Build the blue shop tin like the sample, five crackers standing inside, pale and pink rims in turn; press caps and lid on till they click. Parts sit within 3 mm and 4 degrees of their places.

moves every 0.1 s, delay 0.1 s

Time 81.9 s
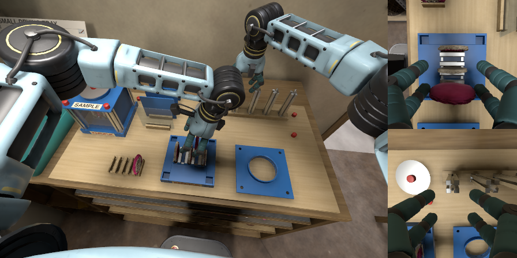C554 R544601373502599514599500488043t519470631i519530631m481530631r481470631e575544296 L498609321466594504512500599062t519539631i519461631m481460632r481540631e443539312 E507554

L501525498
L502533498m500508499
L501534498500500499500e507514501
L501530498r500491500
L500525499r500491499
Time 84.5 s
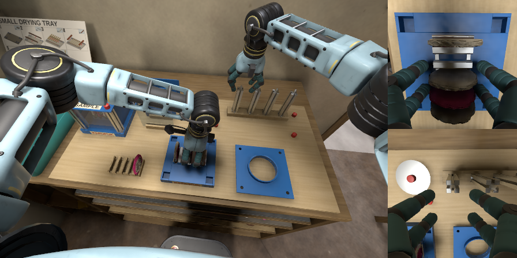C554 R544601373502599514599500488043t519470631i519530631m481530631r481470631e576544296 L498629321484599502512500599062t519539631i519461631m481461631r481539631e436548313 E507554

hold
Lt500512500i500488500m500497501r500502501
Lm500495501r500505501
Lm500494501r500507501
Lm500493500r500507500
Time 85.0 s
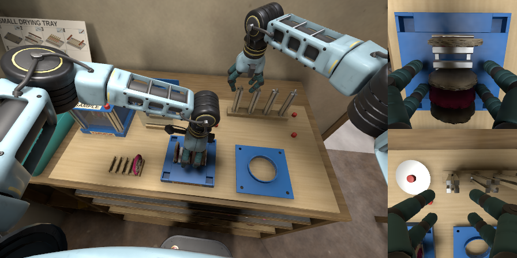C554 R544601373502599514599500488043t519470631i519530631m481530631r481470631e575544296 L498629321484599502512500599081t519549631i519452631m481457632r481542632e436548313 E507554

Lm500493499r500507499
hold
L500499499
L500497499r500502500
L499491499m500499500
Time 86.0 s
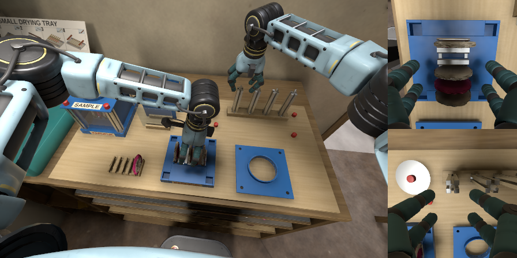C554 R544601373502599514599500488043t519470631i519530631m481530631r481470631e575544296 L496618321484599502512500599085t519551631i519449631m481449631r481551631e433544312 E507554

L438486491500500507500
L428505490500500508500
L425517489500499509500
L424524488501499509500e452504477
L430527488501500509500
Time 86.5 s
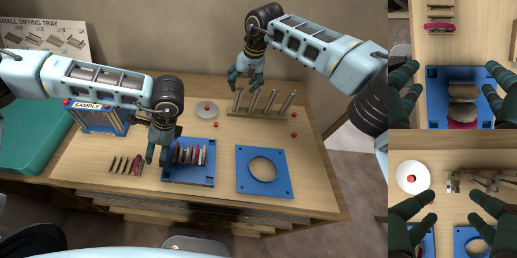C554 R544601373502599514599500488043t519470631i519530631m481530631r481470631e576544296 L472616318475597503512500599085t519551631i519449631m481449631r481551631e415540307 E507554

L439529489500500508500
L453531491500500506500
L468532494
L481529496500500503500
L491525498
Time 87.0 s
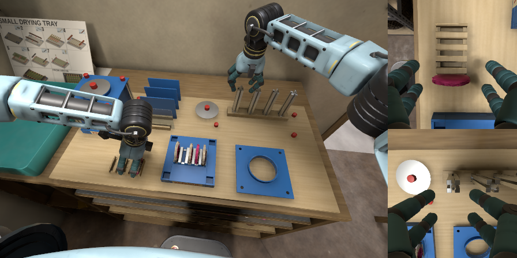C554 R544601374502599514599500488043t519470631i519530631m481530631r481470631e576544296 L450628315467594504512500599085t519551631i519449631m481449631r481551631e401544299 E507554

L496518498
hold
hold
hold
hold
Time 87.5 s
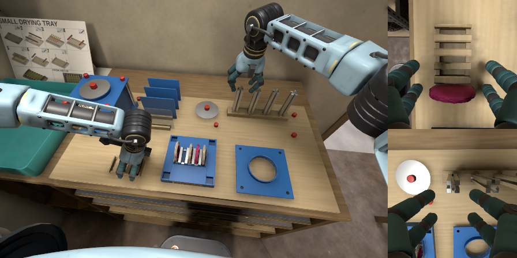C554 R544601373502599514599500488043t519470631i519530631m481530631r481470631e576544296 L449634315466594504512501599085t519551631i519449631m481449631r481551631e401547299 E507554

L501500499
hold
L500500499t500489500i500511500m500512500r500489500
R501500498 L499500500
R501501498 L498500500t500500499i500501500m500502500r500499500
Lt500496500i500507500m500507500r500493500
L500500499i500504500m500503500r500496500
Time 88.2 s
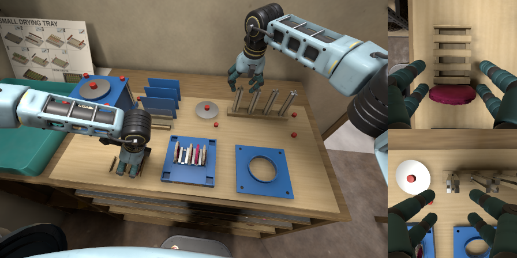C554 R544601373502599514599500488043t519470631i519530631m481530631r481470631e576544296 L448634315466594503512501599071t519544631i519456631m481457631r481544631e401547299 E507554

Lt500496500m500505500
Lt500497500i500505500m500506500r500494500
Lt500495499i500506499m500508499r500492499
L500494499i500506499m500509499
L500484499t500501500i500497500m500499500r500501500
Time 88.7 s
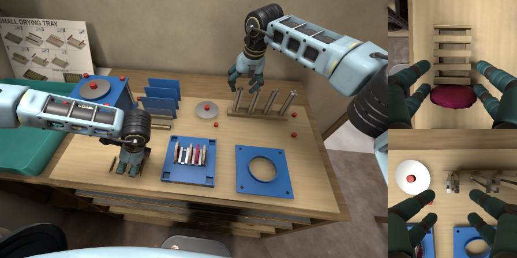C554 R544601373502599514599500488043t519470631i519530631m481530631r481470631e576544296 L448634315466594503512501599056t519537631i519465631m481462631r481538631e401547299 E507554

L508472500m500499500
L521461503m500496500
L537455506i500498500m500498500e525480516
L552453509m500499500e541479524
L562454511e552479527
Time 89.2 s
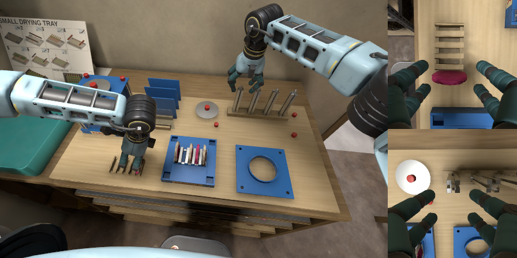C554 R544601374502599514599500488043t519470631i519530631m481530631r481470631e576544296 L455621317466594504512500599061t519539631i519461631m481461631r481539631e403543300 E507554

R501499499 L568454512
L567461511
L564472510500501499500
L551489508
L533506505
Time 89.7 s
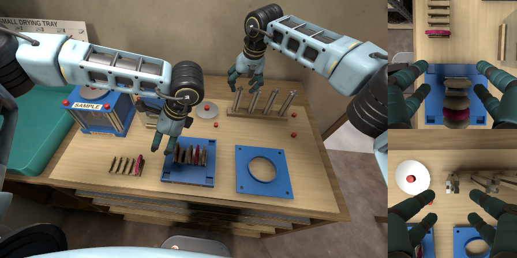C554 R544601373502599514599500488043t519470631i519530631m481530631r481470631e575544296 L481606322466594503512501599061t519539631i519461631m481461631r481539631e424536309 E507554

L516515502
L505513500
hold
L500502499
hold
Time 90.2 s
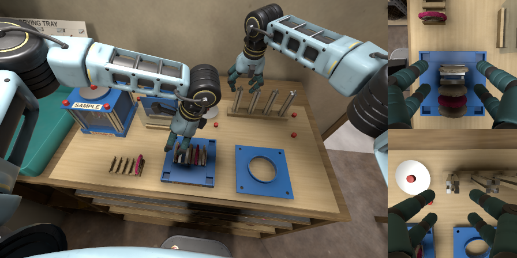C554 R544601373502599514599500488043t519470631i519530631m481530631r481470631e576544296 L487610323466594504512501599061t519539631i519461631m481461631r481539631e432538311 E507554

hold
L492503497501500501500t500506500i500494500m500494500r500506500
L482506495t500512500i500488500m500488500r500512500
L467511492501500502500t500511500
L454516490501499503500
L443520487500499504500
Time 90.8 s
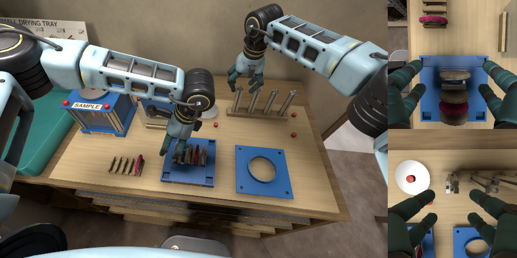C554 R544601373502599514599500488043t519470631i519530631m481530631r481470631e575544296 L483612322465594505512500599080t519549631i519452631m481452631r481548632e428538311 E507554

L437523485500499505500e456505485
L438522485500500505500e456504482
L444520486501500505500e461504482
L455516489e470505484
L467512491
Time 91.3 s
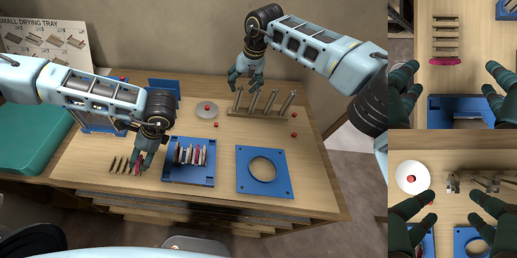C554 R544601373502599514599500488043t519470631i519530631m481530631r481470631e576544296 L459620317460592505512499599085t519551631i519449631m481449631r481551631e411540305 E507554

L480507494500500502500
hold
hold
hold
hold
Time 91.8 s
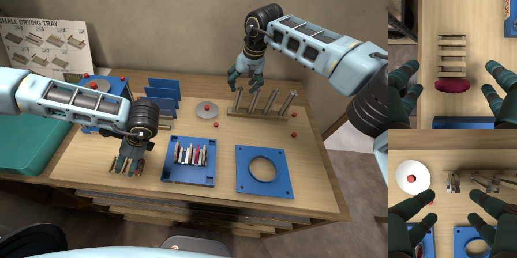C554 R544601374502599514599500488043t519470631i519530631m481530631r481470631e576544296 L450623315458591506512499599085t519551631i519449631m481449631r481551631e405541301 E507554

hold
L500510499
L500520500499499500500
L500528500
L501528499
L501520499
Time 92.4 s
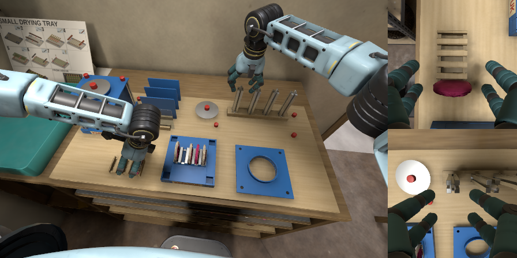C554 R544601374502599514599500488043t519470631i519530631m481530631r481470631e576544296 L450628315458591504511500599085t519551631i519449631m481449631r481551631e406544303 E507554

hold
hold
hold
hold
hold
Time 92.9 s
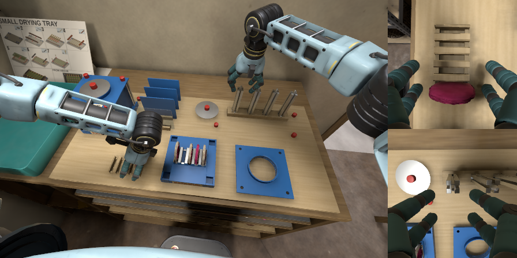C554 R544601374502599514599500488043t519470631i519530631m481530631r481470631e576544296 L450634315458591504511500599085t519551631i519449631m481449631r481551631e407546303 E507554

hold
hold
L501499499
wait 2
R501500498 L501500499t500488500i500511500m500512500r500489500
R502500498 L500501499501501500500
Lt500499500i500501500m500501500r500500499
Lt500497500i500507500m500507500r500494500
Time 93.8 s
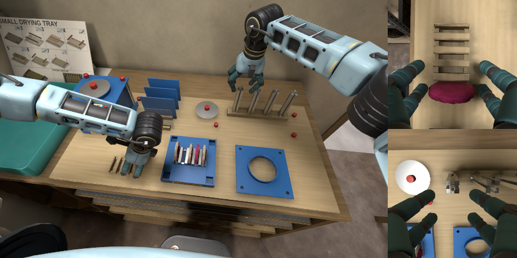C554 R544601373502599514599500488043t519470631i519530631m481530631r481470631e576544296 L450634315458591505511500599067t519541631i519457631m481458631r481543631e408546303 E507554

Lt500495500i500508500m500508500r500492500
Lr500491500
Lt500495499i500506499m500508499r500493499
L501498499t500501500i500498500m500501500r500499500
L501489499m500501500r500499500
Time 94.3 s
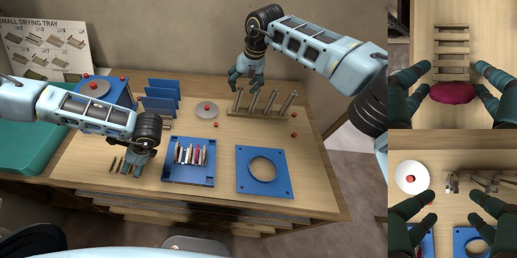C554 R544601373502599514599500488043t519470631i519530631m481530631r481470631e576544296 L450634315458591505512500599055t519536631i519465631m481460631r481540631e407546303 E507554

L503479499i500496500m500502500r500498500
L513467501500500498500
L526459503499500496500r500497500
R501499498 L542454507499500494500m500503500e521481509
L555454510499500493500r500496500e530479513
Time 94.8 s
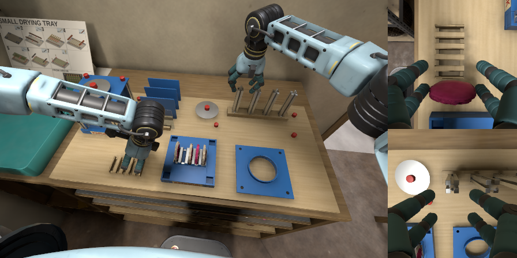C554 R544601373502599514599500488043t519470631i519530631m481530631r481470631e576544296 L455623316461592505512499599061t519539631i519461631m481459631r481541631e407543303 E507554

L563454512499500492500m500504500
L565457512499500492500
L563467511499500492500
L556481509499500492500r500495499
L540499506m500505499
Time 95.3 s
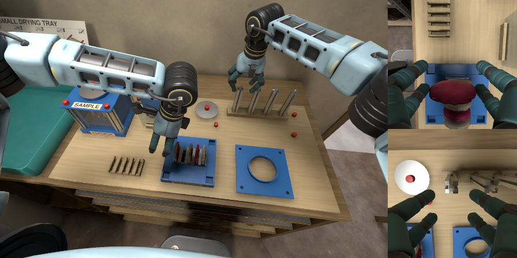C554 R544601373502599514599500488043t519470631i519530631m481530631r481470631e576544296 L480606321470595504512500599061t519539631i519461631m481460631r481541631e421535308 E507554

L523512504500500496500
L509515501r500495500
Lm500505500
L500504499m500506500r500494500
hold
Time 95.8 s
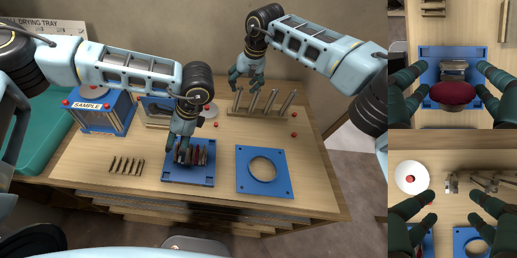C554 R544601373502599514599500488043t519470631i519530631m481530631r481470631e576544296 L488610322474596503512500599061t519539631i519461631m481460631r481540631e429537311 E507554

hold
L500509499
L499520500
L499530500500501499500m500507500r500493500
L499535500
L499533499
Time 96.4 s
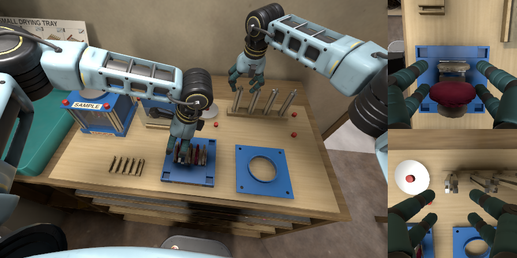C554 R544601373502599514599500488043t519470631i519530631m481530631r481470631e576544296 L488616323474597503512500599061t519539631i519461631m481460631r481540631e429541311 E507554

L499528499
L499524498
L500520499r500492500
L500514499m500508501
L500507499
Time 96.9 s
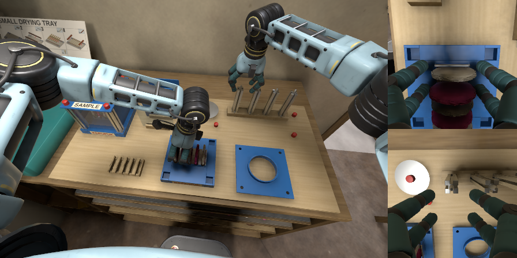C554 R544601373502599514599500488043t519470631i519530631m481530631r481470631e576544296 L488626323475597503513500599061t519539631i519461631m481460631r481540631e430546312 E507554

hold
Lm500508500
hold
Lm500508499r500492500
Lm500509499
hold
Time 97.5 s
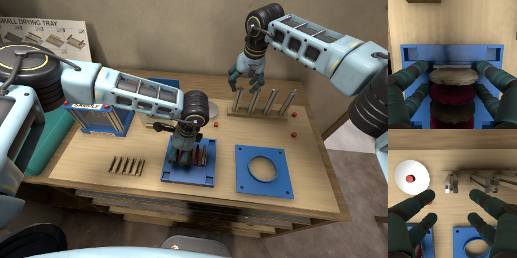C554 R544601373502599514599500488043t519470631i519530631m481530631r481470631e576544296 L488628323475597504513500599061t519539631i519461631m481461632r481540631e431547312 E507554

L499500499r500491500
Lm500508499
hold
hold
Lt500507500i500494500m500502500r500497500
